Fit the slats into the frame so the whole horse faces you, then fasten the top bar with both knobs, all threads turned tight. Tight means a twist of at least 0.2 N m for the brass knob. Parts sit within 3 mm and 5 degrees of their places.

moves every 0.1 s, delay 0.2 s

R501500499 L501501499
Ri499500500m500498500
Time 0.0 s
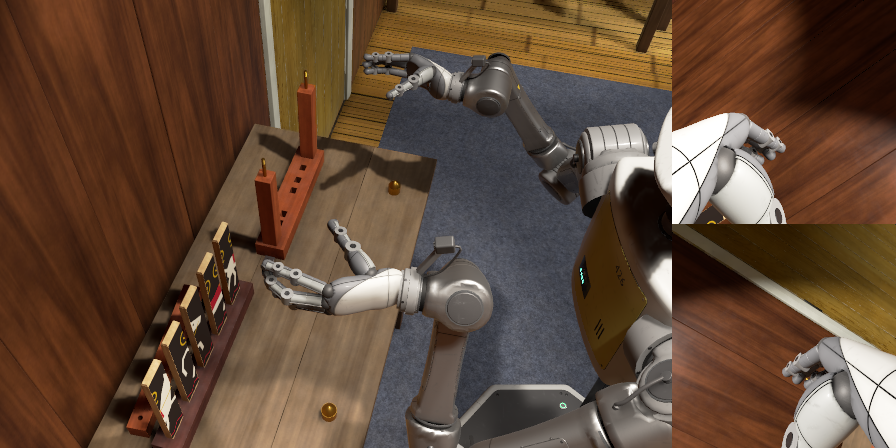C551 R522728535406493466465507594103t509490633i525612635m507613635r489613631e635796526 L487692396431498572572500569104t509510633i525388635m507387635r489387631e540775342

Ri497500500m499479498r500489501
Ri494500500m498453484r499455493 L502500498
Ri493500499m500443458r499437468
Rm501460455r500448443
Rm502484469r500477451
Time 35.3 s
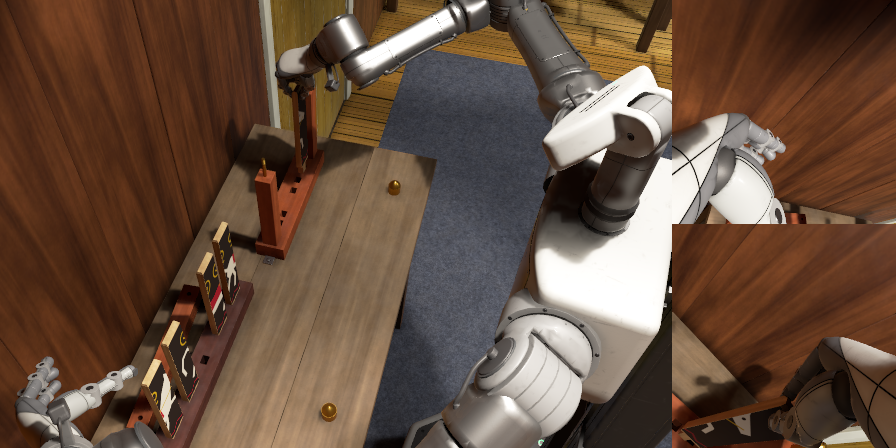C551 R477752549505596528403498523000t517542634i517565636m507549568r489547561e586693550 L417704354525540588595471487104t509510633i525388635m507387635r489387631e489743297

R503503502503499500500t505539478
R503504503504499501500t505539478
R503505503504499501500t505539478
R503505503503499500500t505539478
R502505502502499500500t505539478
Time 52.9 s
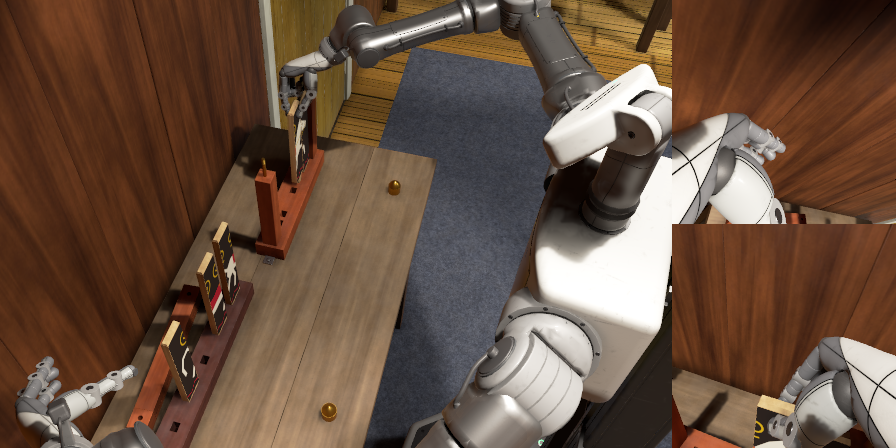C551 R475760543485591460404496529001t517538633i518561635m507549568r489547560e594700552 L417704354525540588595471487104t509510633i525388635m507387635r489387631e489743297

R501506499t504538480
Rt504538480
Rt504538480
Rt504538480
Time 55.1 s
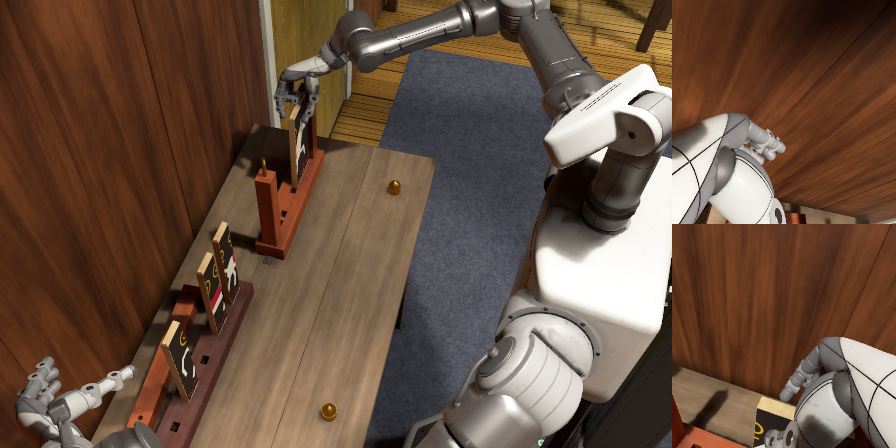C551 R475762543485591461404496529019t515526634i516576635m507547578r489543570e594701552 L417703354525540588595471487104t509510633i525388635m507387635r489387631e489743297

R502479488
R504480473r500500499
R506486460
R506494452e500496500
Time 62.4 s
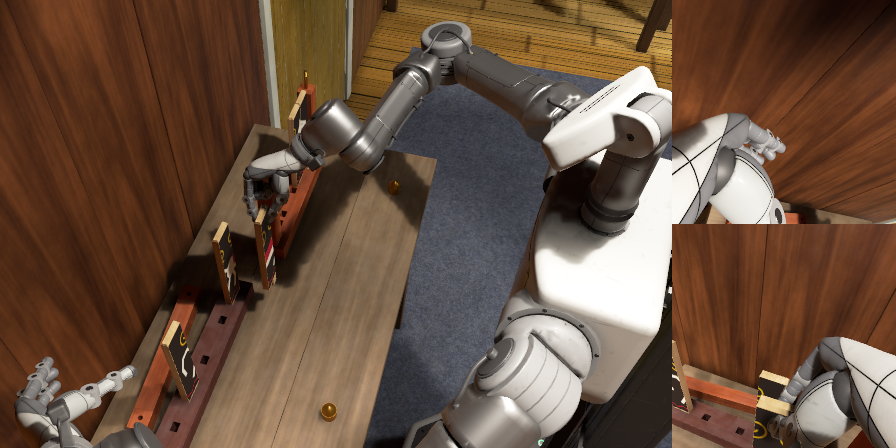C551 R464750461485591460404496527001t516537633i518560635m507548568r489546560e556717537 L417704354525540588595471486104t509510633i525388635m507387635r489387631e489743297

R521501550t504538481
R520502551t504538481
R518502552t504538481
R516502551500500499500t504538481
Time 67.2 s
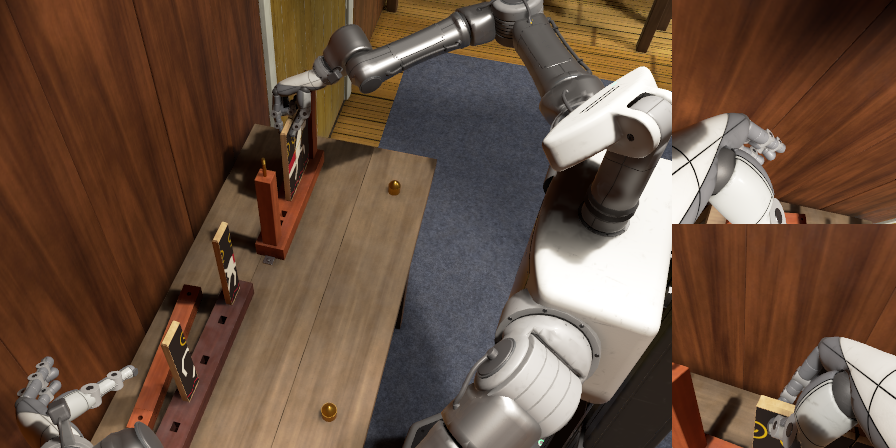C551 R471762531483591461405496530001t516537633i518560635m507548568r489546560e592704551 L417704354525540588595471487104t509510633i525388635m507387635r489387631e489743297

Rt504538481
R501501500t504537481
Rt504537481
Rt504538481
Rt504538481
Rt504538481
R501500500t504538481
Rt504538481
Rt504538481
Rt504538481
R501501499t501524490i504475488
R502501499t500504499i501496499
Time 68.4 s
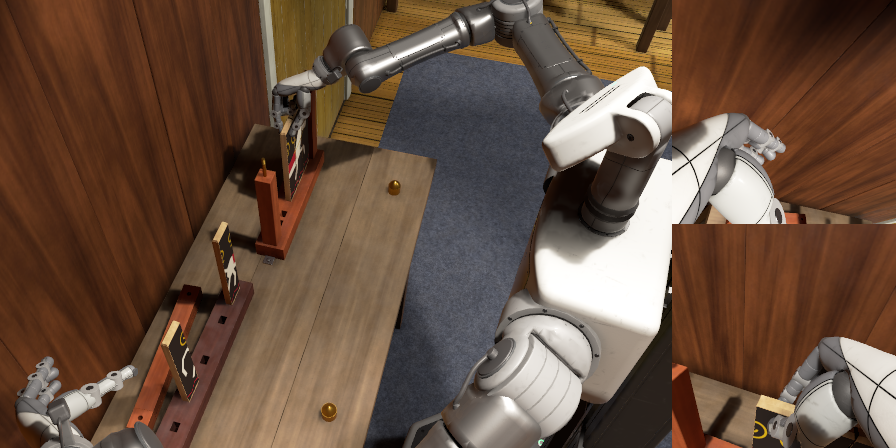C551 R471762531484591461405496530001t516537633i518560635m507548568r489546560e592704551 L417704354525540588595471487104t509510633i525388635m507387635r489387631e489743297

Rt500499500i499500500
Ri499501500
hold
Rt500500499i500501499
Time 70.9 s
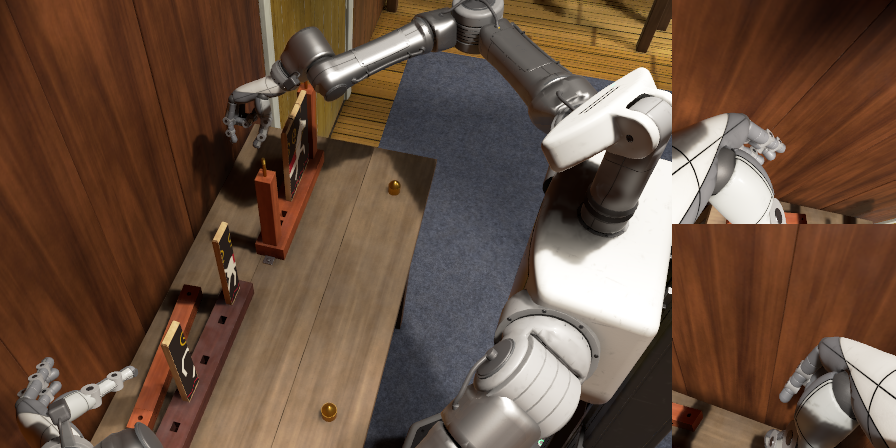C551 R450750508485591461404497529019t515526634i516576635m507547580r489543571e569705545 L417704354525540588595471487104t509510633i525388635m507387635r489387631e489744297

R490502448
R496502447500499500500e473506483
R501502446
R504503448
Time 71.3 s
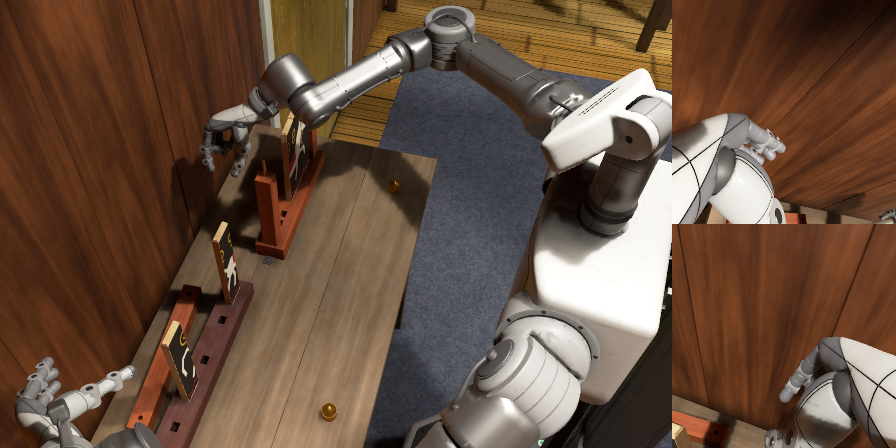C551 R441750487485591461404496528019t515526634i516576635m507547580r489543571e555709538 L417704354525540588595471487104t509510633i525388635m507387635r489387631e489744297

R505507451
R505510458
R504518472500499500500
R503523485e494512492
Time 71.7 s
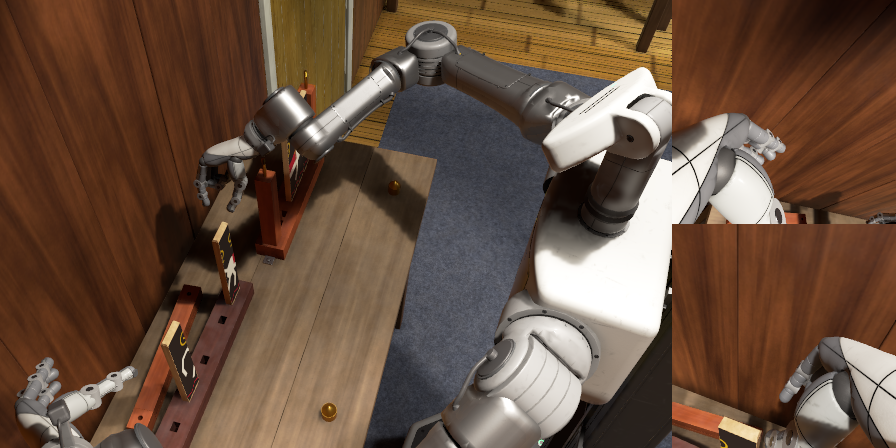C551 R442751465485591461404496528019t515526634i516576635m507547580r489543571e547714531 L417704354525540588595471487104t509510633i525388635m507387635r489387631e489744297

R502524495
R502518499
R502510501
hold
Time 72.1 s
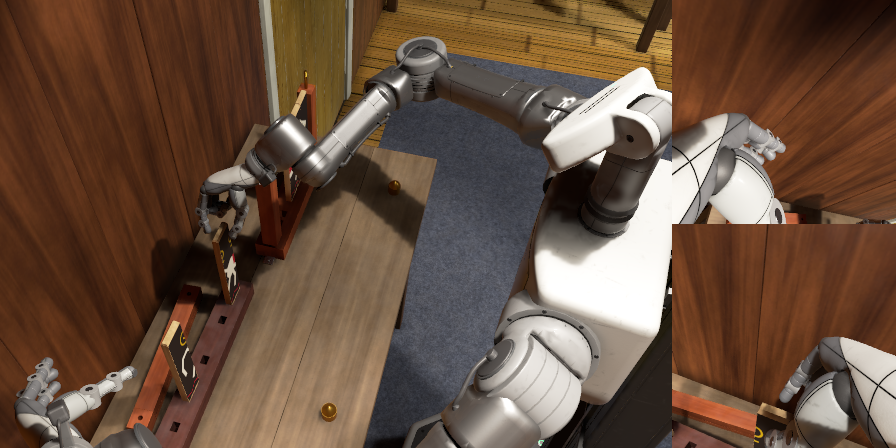C551 R443759456486591461404496527019t515526634i516576635m507547580r489543571e544720527 L417704354525540588595471487104t509510633i525388635m507387635r489387631e489743297

hold
hold
hold
hold
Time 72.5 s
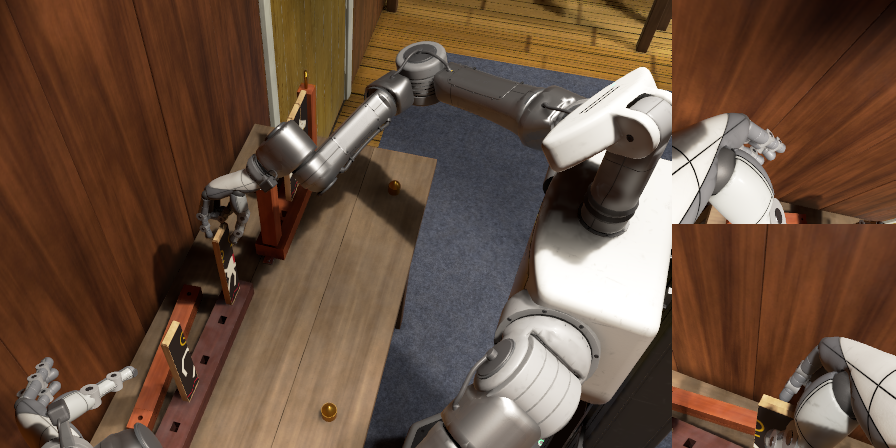C551 R443762456486591460404496527019t515526634i516576635m507547580r489543571e544722527 L417704354525540588595471487104t509510633i525388635m507387635r489387631e489743297

R501500501
hold
R501500501
hold
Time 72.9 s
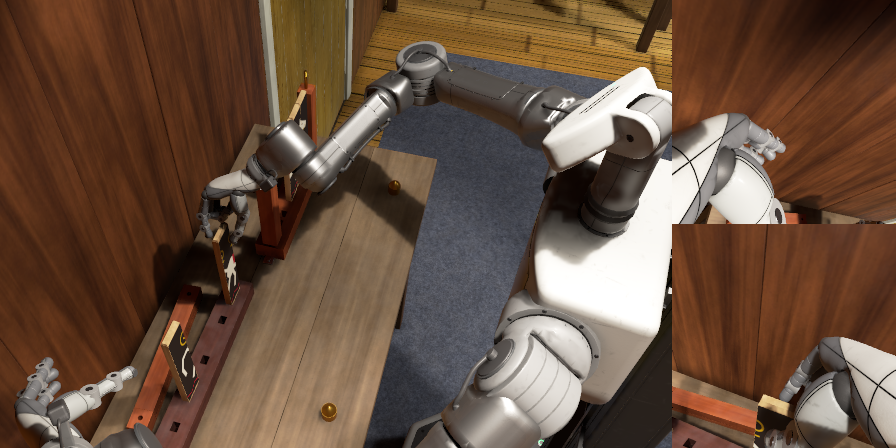C551 R443762457486591460404496527019t515526634i516576635m507547580r489543571e544722527 L417704354525540588595471487104t509510633i525388635m507387635r489387631e489743297

hold
hold
R502502501
R503502501499500500500t500501500i500498500
R503502500t501504500i500495500
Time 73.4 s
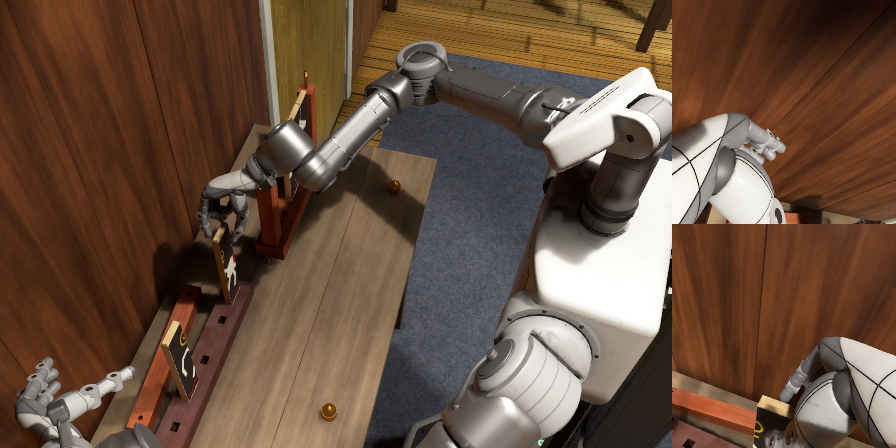C551 R442762457486591460404496527019t515526634i516576635m507547580r489543571e544721527 L417704354525540588595471487104t509510633i525388635m507387635r489387631e489743297

R502501500i500495500
Ri500495500
Rt500503501i500495500
Ri500494500
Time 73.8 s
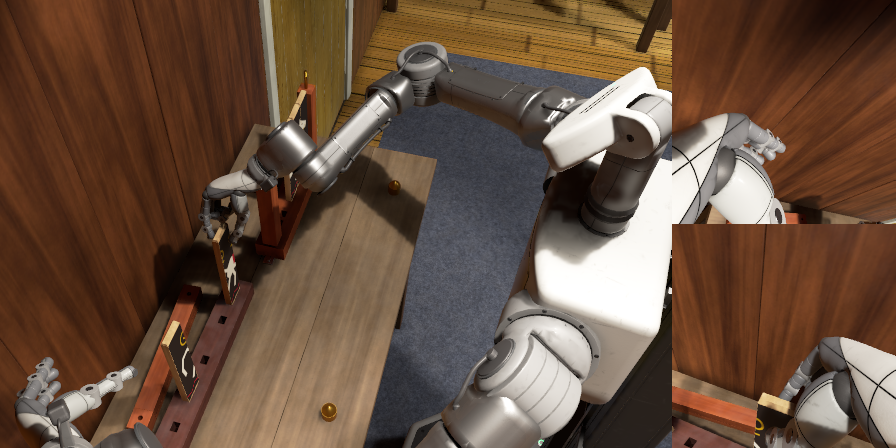C551 R443762457486590460404497527014t515529634i516572636m507547580r489543571e544722527 L417704354525540588595471487104t509510633i525388635m507387635r489387631e489743297

Rt501504500i501494500
Rt501506500i501494500
Rt501506500i501494500
Rt501505500i501494500
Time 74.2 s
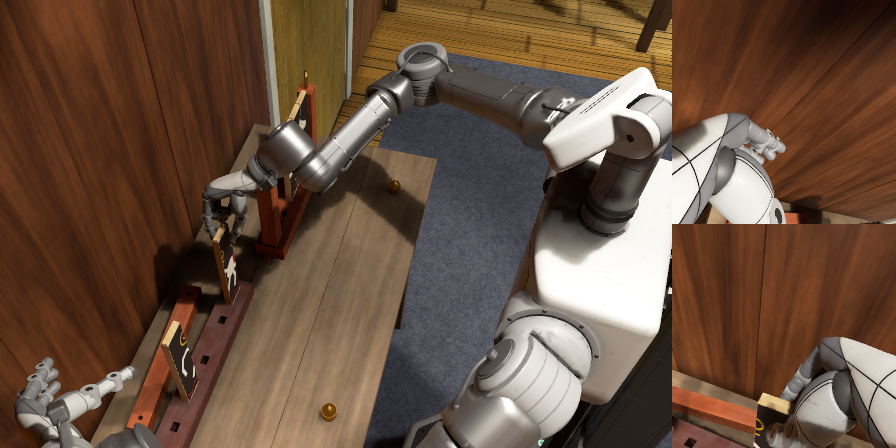C551 R443762457486590460404497527007t515532635i517565636m507547580r489543571e544722527 L417704354525540588595471487104t509510633i525388635m507387635r489387631e489743297

Rt500508498i501491497
Rt502524491i504476489m500500497r500500497
Rt505538481i508464478
Rt505541478i508461476m500500496r500500497
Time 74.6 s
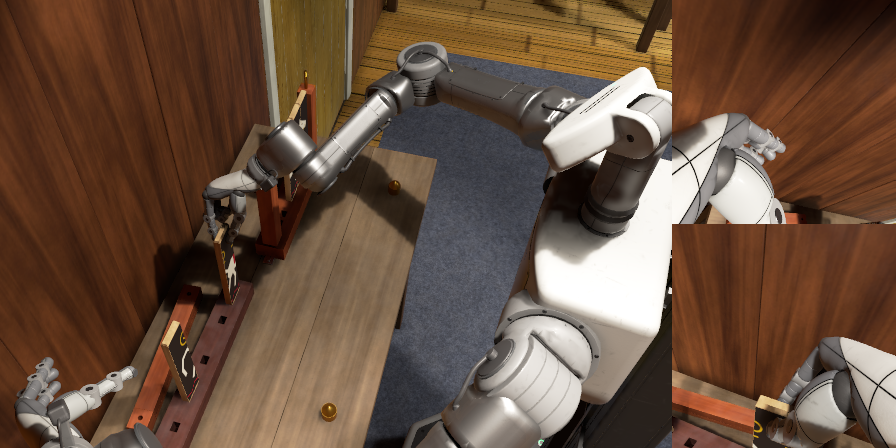C551 R443762457486590460404497527002t516535635i518561636m507547580r489543571e544722527 L417704354525540588595471487104t509510633i525388635m507387635r489387631e489743297

Rt506542478i509460475m500500497r500500497
R502496500t506542478i509460476m500500497r500500497
R502491500t506541478m500500497r500500497
R501484501t505541478m500500497r500501497
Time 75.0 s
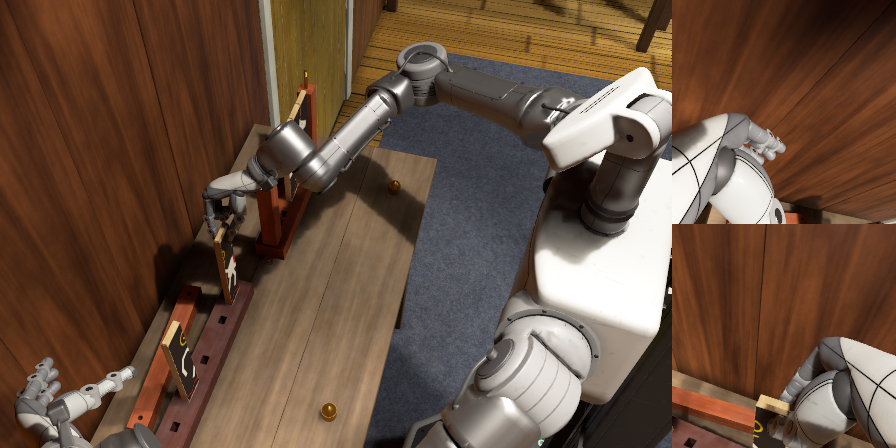C551 R443762457486590460404497527000t516537634i517560635m507547576r489543567e544722527 L417704354525540588595471487104t509510633i525388635m507387635r489387631e489743297

R501481501t505541479i509459475m500500497r500501497
R502481501t505540479m500500497r500501497
R503483501t505540479m500500497
R508489505t505540479m500500497r500501498
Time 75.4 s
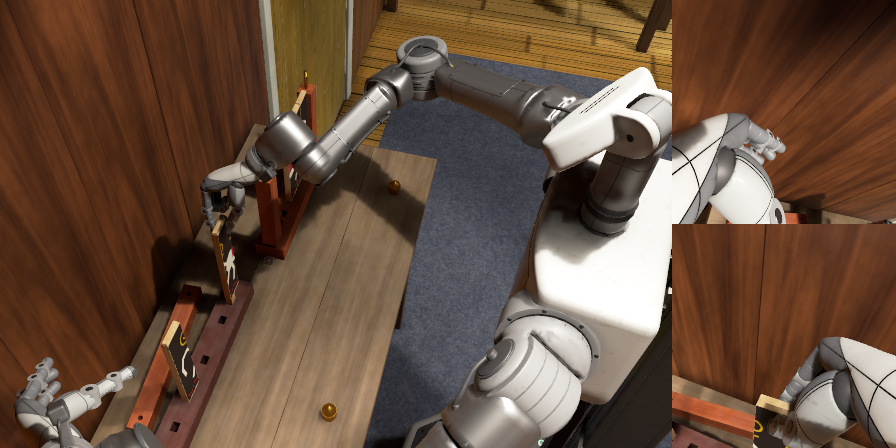C551 R443756457486590460404497527000t516538634i517561636m507547572r489544563e544719528 L417704354525540588595471487104t509510633i525388635m507387635r489387631e489743297

R514496510t505540479m500501498
R523500517t505540479m500501498r500502499e519493516
R531500522t505540479
R537499526t505540479
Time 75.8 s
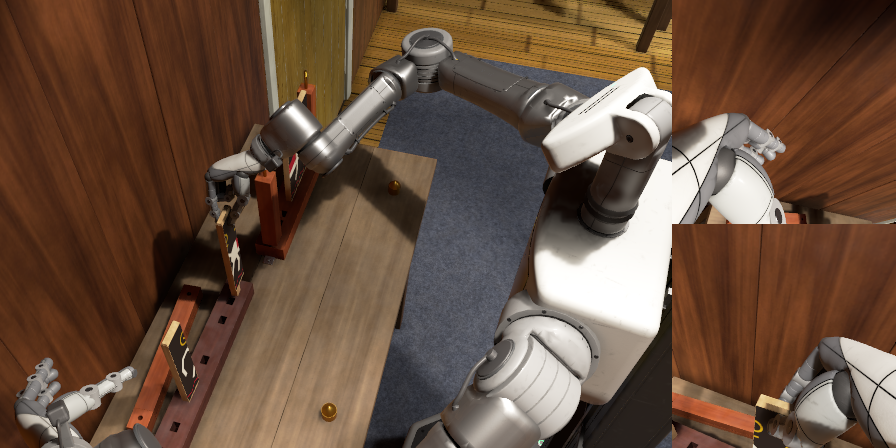C551 R446752459486590460404497527000t516538634i517561636m507548569r489545561e546716530 L417704354525540588595471486104t509510633i525388635m507387635r489387631e489744297

R541498530t505540479
R542498533t505540479
R540499536t505540479e547485522
R535500540t505540479e546480519
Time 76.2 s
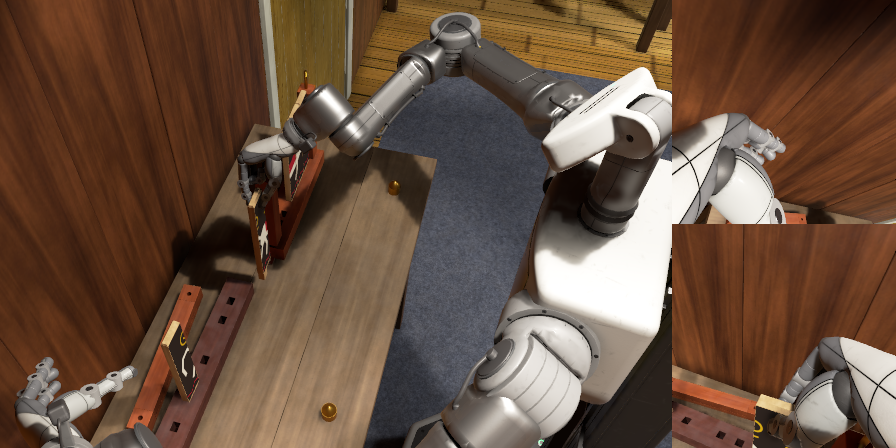C551 R462751471485590460404496527001t516538634i517561636m507548568r489547560e561714540 L417704354525540588595471486104t509510633i525388635m507387635r489387631e489744297

R529501544t505540479
R522502547t505540479
R517501549t505540479
R512502547t505540479
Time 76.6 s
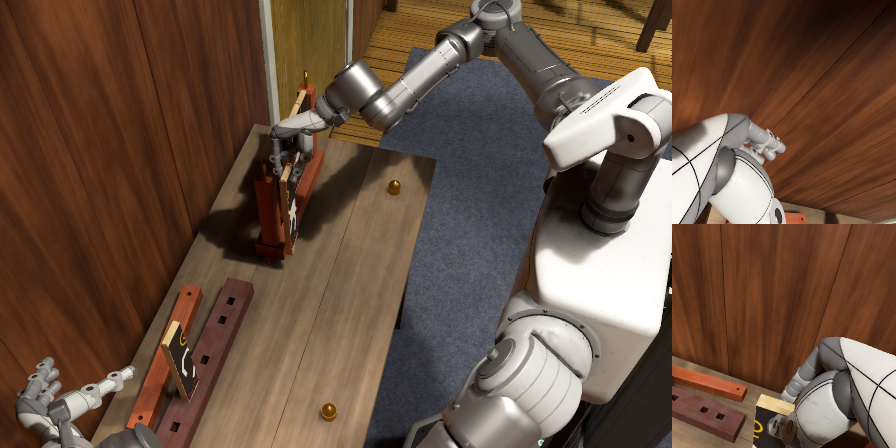C551 R475751488485590460404496527001t516538634i517561636m507548568r489547560e581707549 L417704354525540588595471486104t509510633i525388635m507387635r489387631e489744297

R506502543t505540479
R496503535501501500500t505540479
R486504528501502500500t505540479
R481504520t505540479e483498499
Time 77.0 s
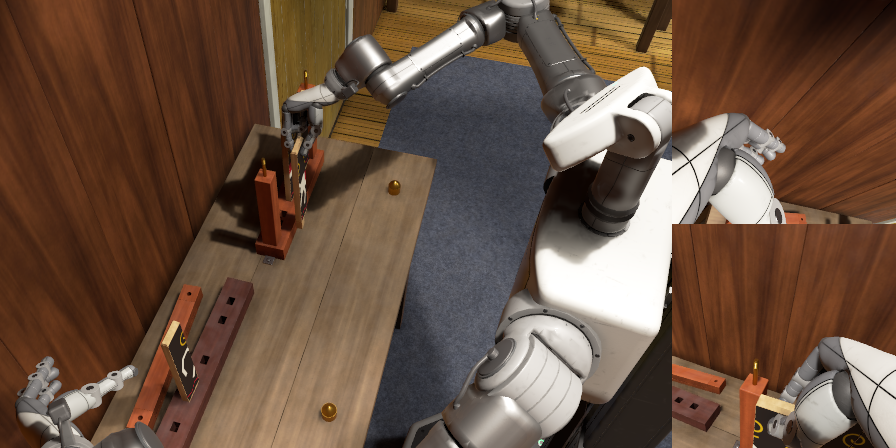C551 R478751507485590460404497527000t516538634i517561636m507548568r489547560e594701552 L417703354525540588595472487104t509510633i525388635m507387635r489387631e489743297

R480503514t505540479
R486502509501501501500t505540479
R492501505t505540479
R496500504t504540479
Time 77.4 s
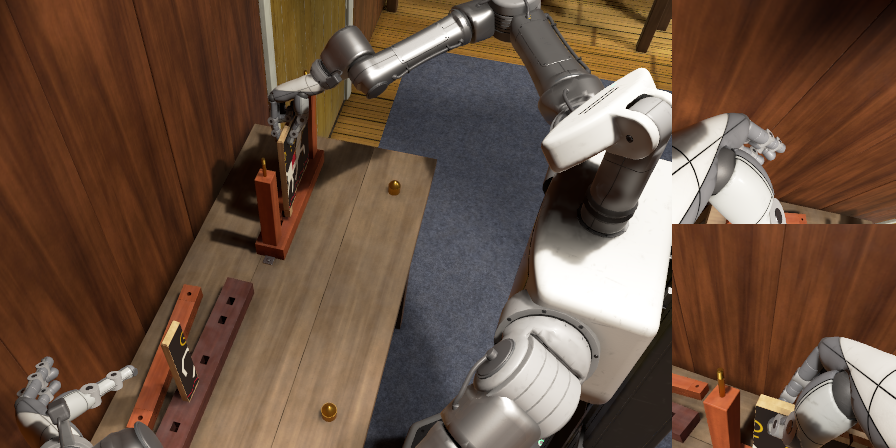C551 R470753515485590460404497528000t516538634i517561636m507548568r489547560e590700551 L417704354525540588595471487104t509510633i525388635m507387635r489387631e489744297

R497500503t504540479
R498501501t504540479
Rt504540479
Rt504540479
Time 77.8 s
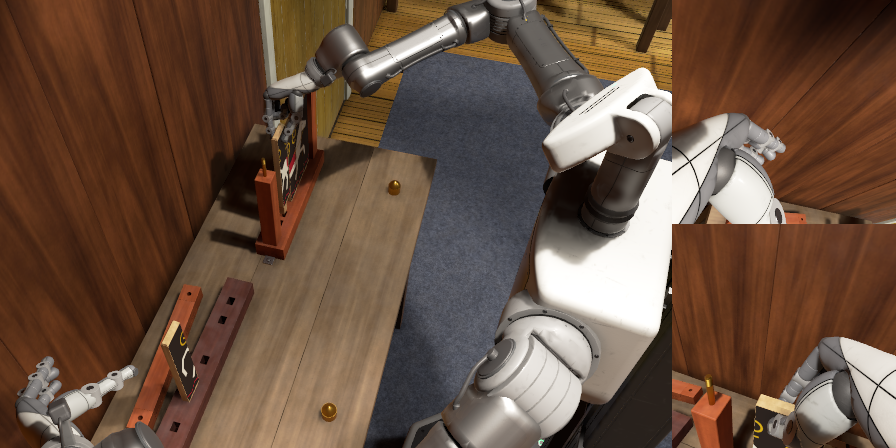C551 R468753517484591461404496529001t516538634i517561636m507548568r489547560e587701551 L417703354525540588595472487104t509510633i525388635m507387635r489387631e489744297

Rt504540479
Rt504540479i509459474
R501500500t504540479
R501501501t504540479
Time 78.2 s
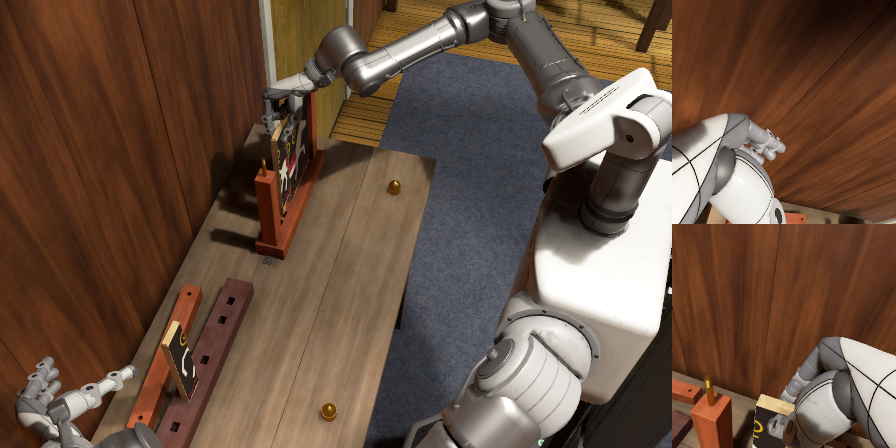C551 R468753517484591461404496529001t516538634i517561636m507548568r489547560e587701551 L417703354525540588595471487104t509510633i525388635m507387635r489387631e489744297

R502503503t504540479
R503504504499500500500t504540479
R503504504t504540479
R502505503t504540479
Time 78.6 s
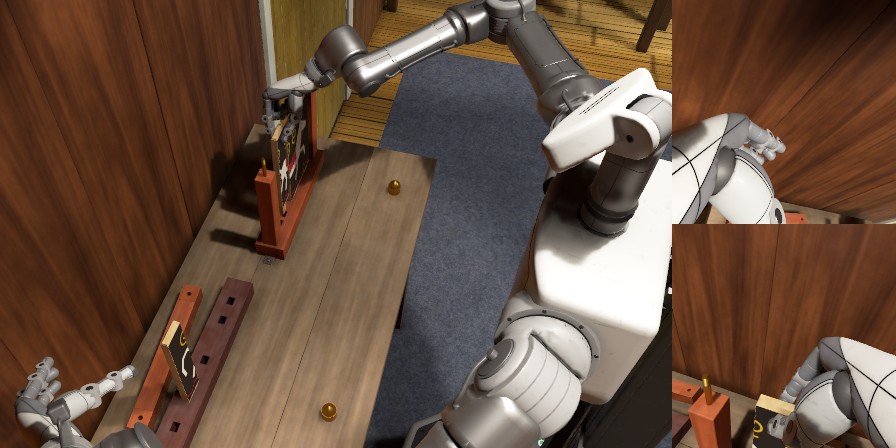C551 R468754518484591461404496529001t516538634i517561636m507548568r489547560e587701551 L417704354525540588595471487104t509510633i525388635m507387635r489387631e489744297

R501506502t504540479
R501506501t504540479
R502506500t504540479
R502506499t504540479
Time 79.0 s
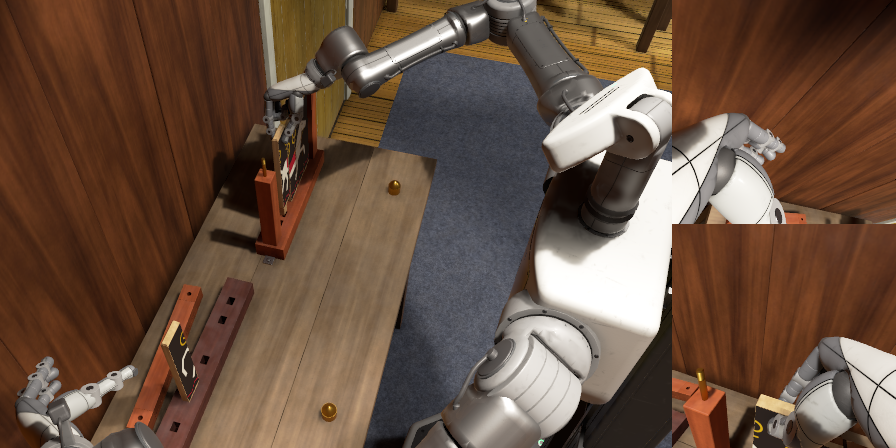C551 R468756519484590460404496529001t516538634i517561636m507548568r489547560e588702551 L417704354525540588595471487104t509510633i525388635m507387635r489387631e489744297

R501506499t504540479
R501506500t504540479
R501507500t504540479
R501507500t504540479
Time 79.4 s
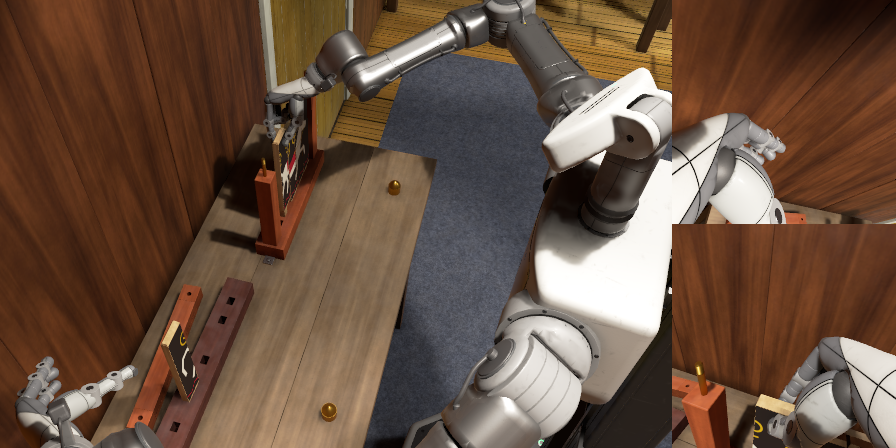C551 R468758519484590460404496529001t516538634i517561636m507548568r489547560e588703551 L417703354525540588595471487104t509510633i525388635m507387635r489387631e489744297

R502506500t504540479
R502506500t504540479
R501506499t504540479
R501506499t504540479
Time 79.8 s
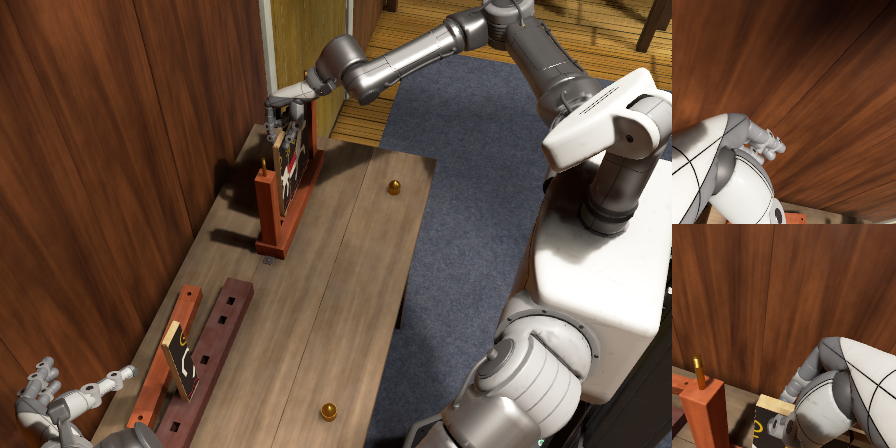C551 R468761519484590460404496529001t516538634i517561636m507548568r489547560e587705551 L417704354525540588595471487104t509510633i525388635m507387635r489387631e489744297

R501505500t504540479
Rt504540479
Rt504540479
Rt504540479
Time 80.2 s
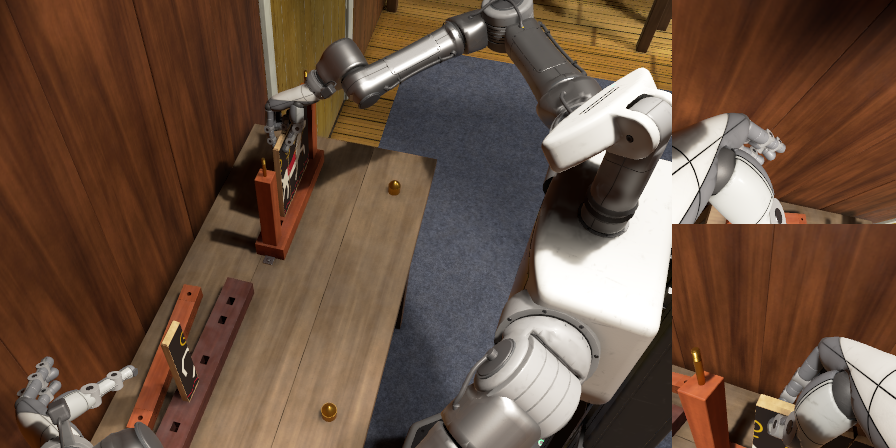C551 R468763519484590460404496529000t516538634i517561636m507548568r489547560e587706550 L417703354525540588595471487104t509510633i525388635m507387635r489387631e489744297

Rt503536483i508462478
Rt501518494i503481493
R501501500t500500499i500501500
Rt500499500
hold
Rt500500499i500500499
Rt500499500i500501500
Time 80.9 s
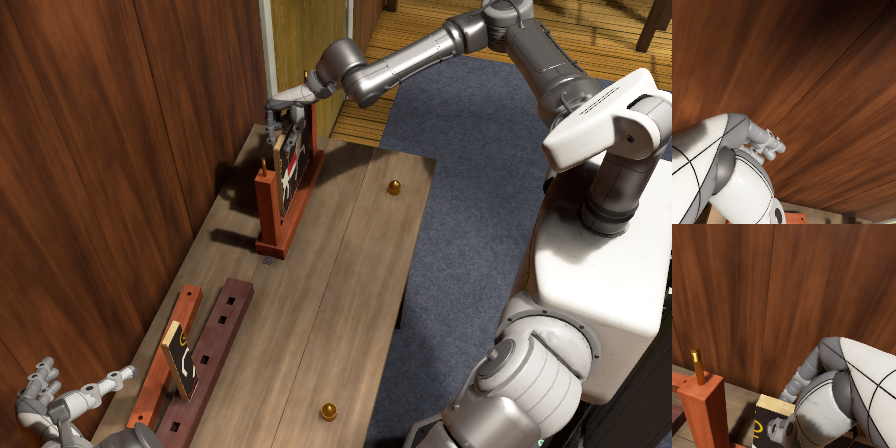C551 R468763519484590460404496529004t516535634i517563636m507548568r489547560e587706550 L417704354525540588595471487104t509510633i525388635m507387635r489387631e489744297

Rt499496500i499506500m500500502r500499502
R501500499t499492500i499510499r500498505
Rt499491500i499511500m500499507r500497507
Rt499494500m500499505r500498507
Rm500499508r500499505
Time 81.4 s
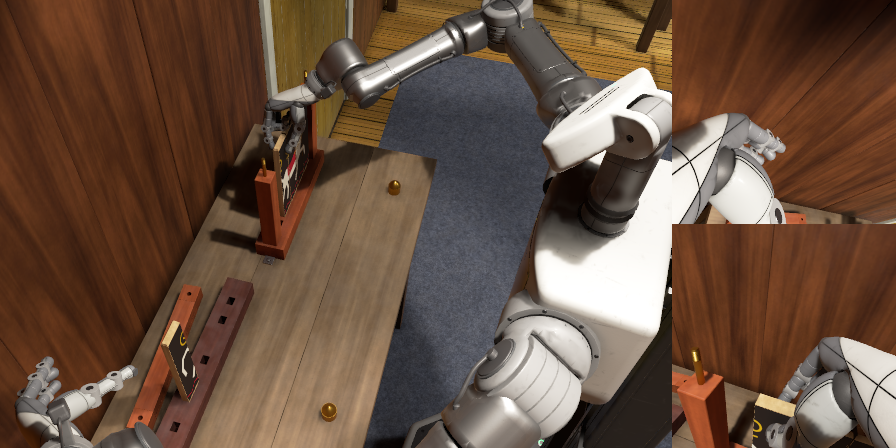C551 R468763519484590460404496529013t515529634i517570635m507548570r489545564e587706550 L417704354525540588595471487104t509510633i525388635m507387635r489387631e489744297

hold
Rm500500505r500500503
Rr500500503
R502495500t500501500
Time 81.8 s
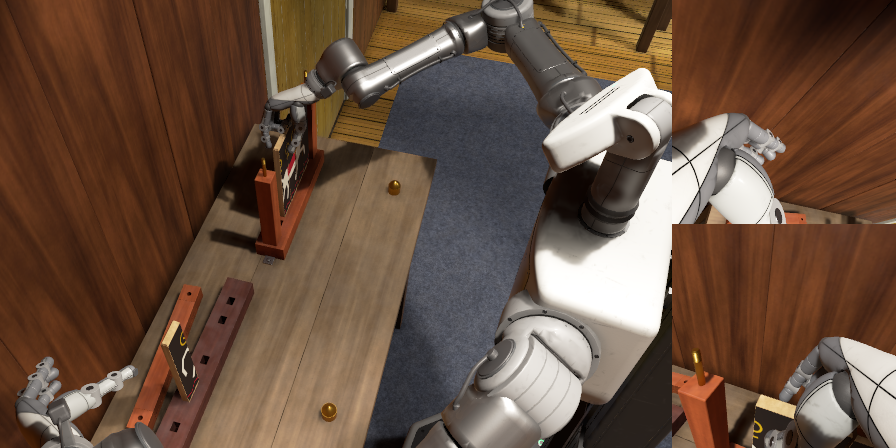C551 R468762519484590460404496529019t514525634i516576636m507547578r489543570e587706550 L417703354525540588595472487104t509510633i525388635m507387635r489387631e489744297

R502485500r500500502
R500471498
R499461494r500500499e497476500
R496460485
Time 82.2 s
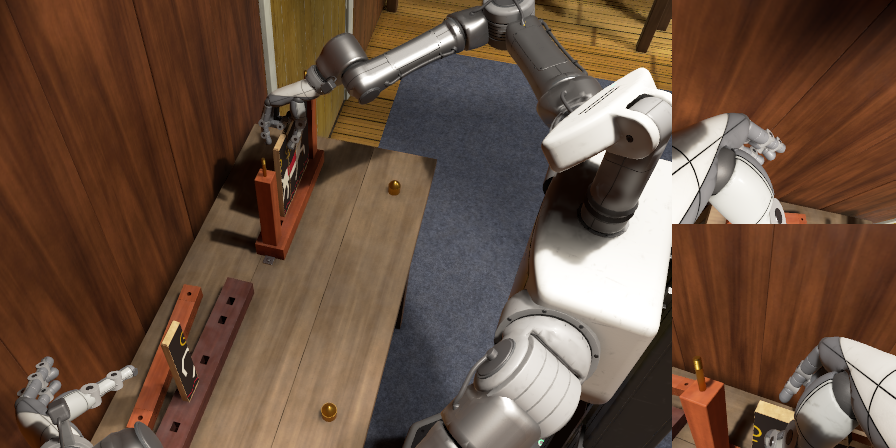C551 R468758519484590460404496529019t514526634i516576636m507547580r489543572e588705551 L417704354525540588595471487104t509510633i525388635m507387635r489387631e489744297

R493465475
R488476463
R485488455
R483498450
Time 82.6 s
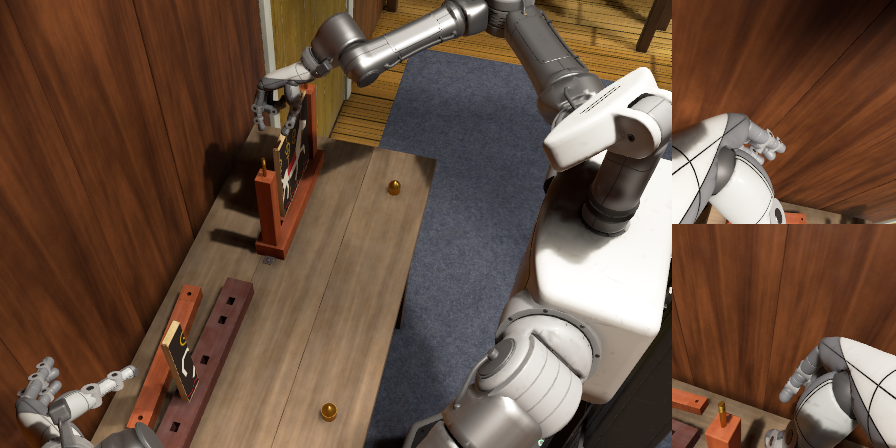C551 R465742511484590460404496529019t515526634i516576636m507547580r489543571e585697550 L417703354525540588595472487104t509510633i525388635m507387635r489387631e489744297

R483503448e462510488
R483505448
R483506448
R483506449
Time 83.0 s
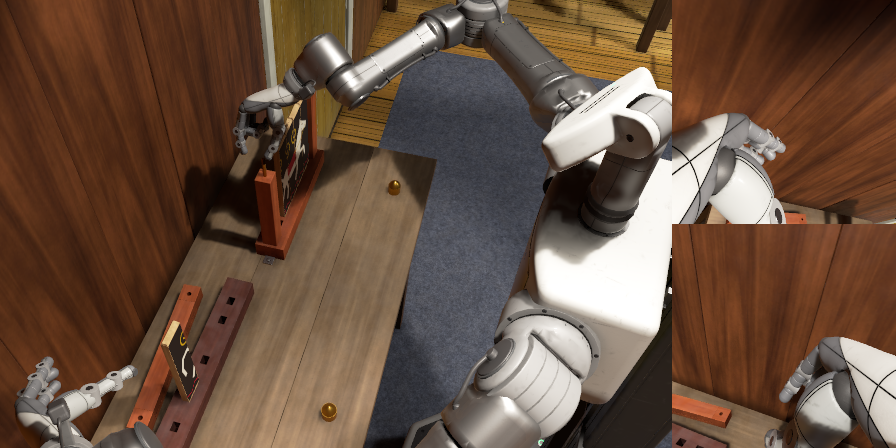C551 R458741490485590460404496529019t515526634i516576636m507547580r489543571e572700547 L417704354525540588595471487104t509510633i525388635m507387635r489387631e489744297

R483506448500499500500
R484506449e460510475
R484506449e460508472
R484506449e461507470
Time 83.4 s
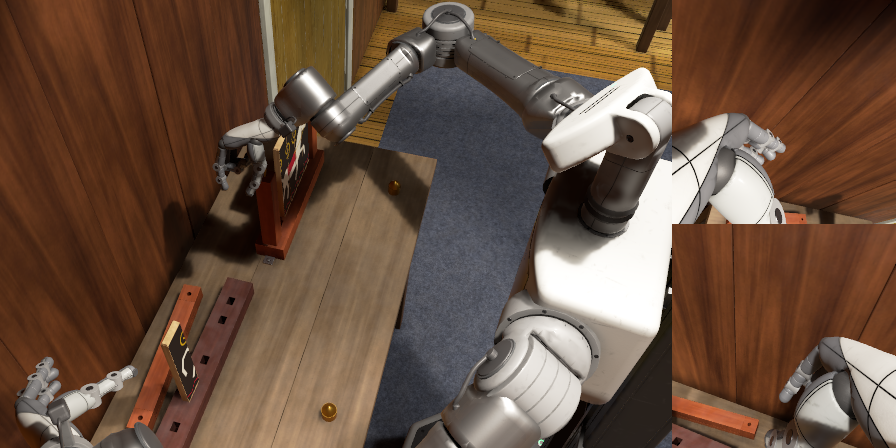C551 R450744468485591460404497528019t515526634i516576636m507547580r489543571e555707538 L417704354525540588595471487104t509510633i525388635m507387635r489387631e489744297

R484506449e462508467
R483506449e464507465
R483506449e466507463
R484506449500499501500e467507460
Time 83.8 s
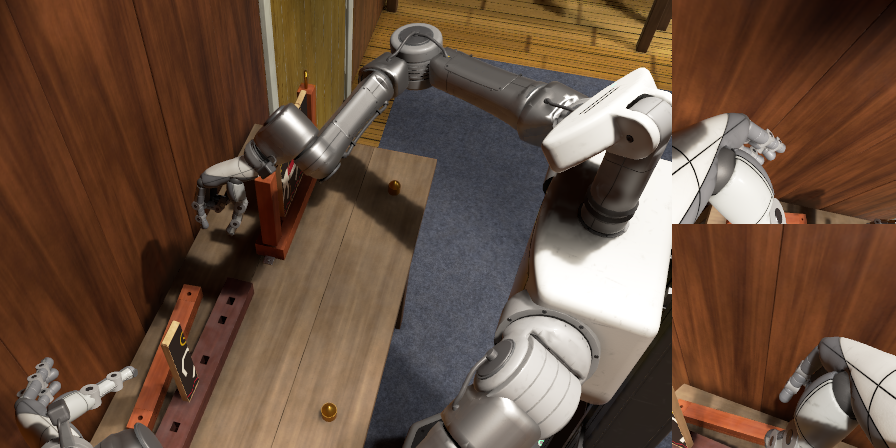C551 R443746447485591460404497528019t515526634i516576636m507547580r489543571e539710526 L417704354525540588595471487104t509510633i525388635m507387635r489387631e489744297

R484505450e470504460
R484506449e471502457
R484506450
R484507452
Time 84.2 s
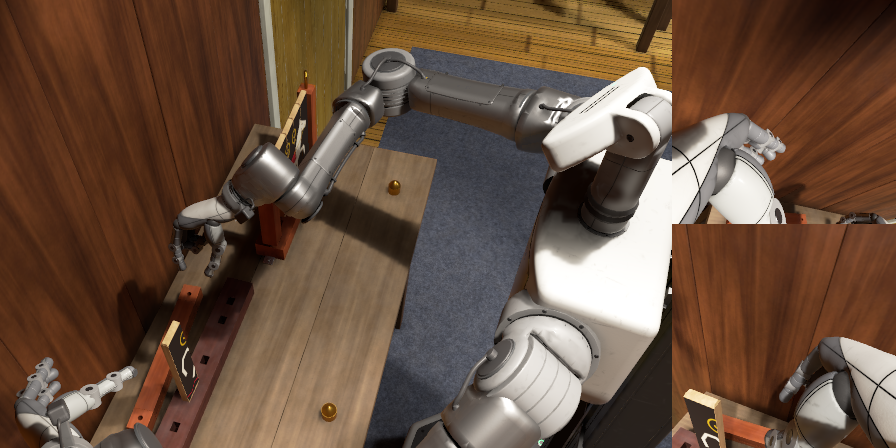C551 R435748425486591460404497527019t515526634i516576636m507547580r489543571e526713510 L417704354525540588595471487104t509510633i525388635m507387635r489387631e489743297

R486509455
R490514467
R494521480500500500500e493508477
R498525492e498510488
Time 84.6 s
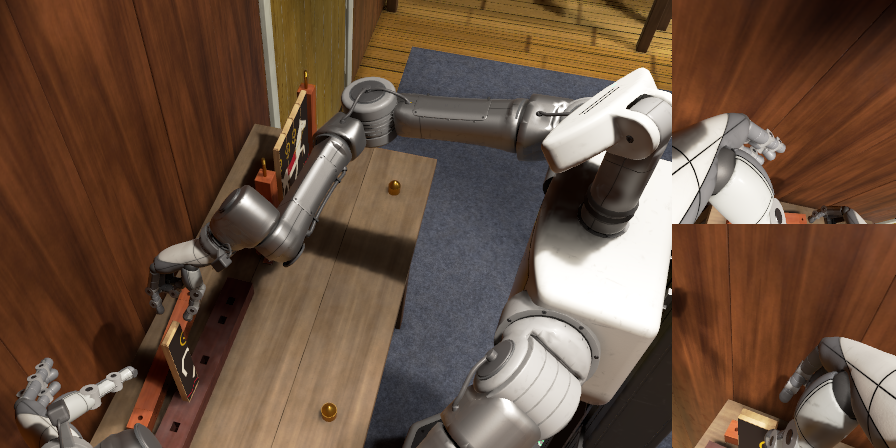C551 R428752404486591460404497527019t515526634i516576636m507547580r489543571e516715491 L417704354525540588595471487104t509510633i525388635m507387635r489387631e489743297

R500523498e501511494
R501516501
hold
hold
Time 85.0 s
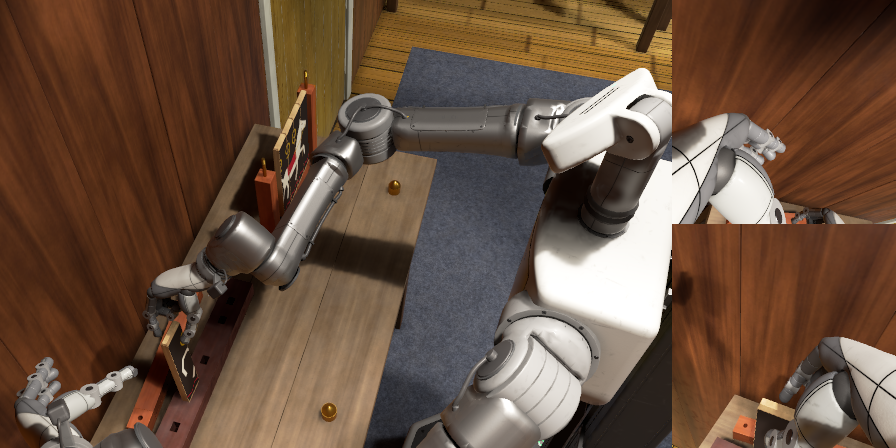C551 R427761401486591460404497527019t515526634i516576636m507547580r489543571e515719485 L417704354525540588595471487104t509510633i525388635m507387635r489387631e489743297

hold
R502501501500500501500
R502502501t500501500i500497500
R502502501t501504500i500494500
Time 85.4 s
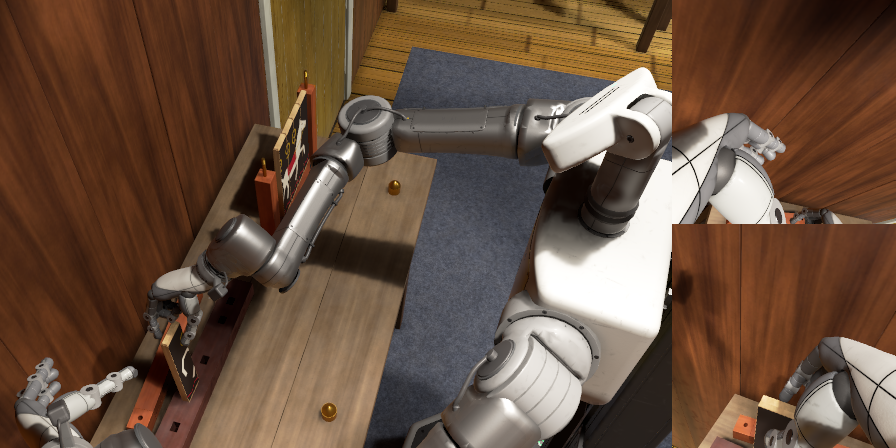C551 R427762401486591460404497527019t515526634i516576636m507547580r489543571e515721484 L417704354525540588595471487104t509510633i525388635m507387635r489387631e489743297

R502501501i500494500
Rt500504500i500494499
Rt500503501i500494500
Rt500503500i500495500
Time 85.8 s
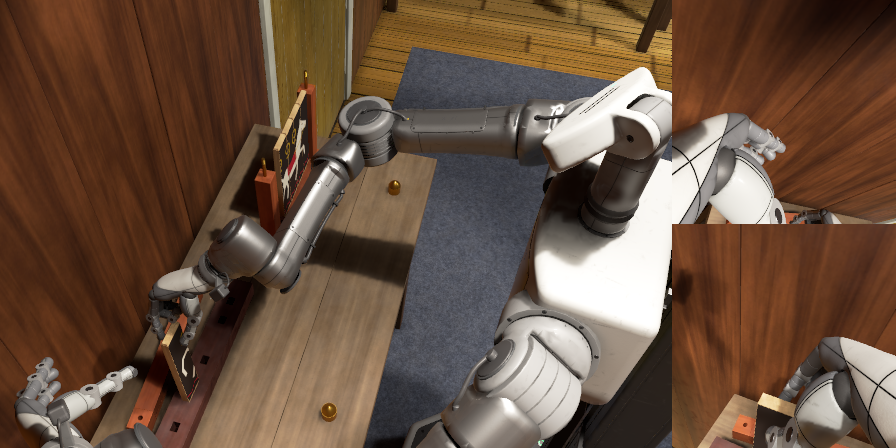C551 R427762401485591460404496527012t515530634i516570636m507547580r489543571e515721485 L417704354525540588595471487104t509510633i525388635m507387635r489387631e489743297

Rt501504500i501495500
Rt501505500i501494500
Rt501505500i501495500
Rt500501500i500498500
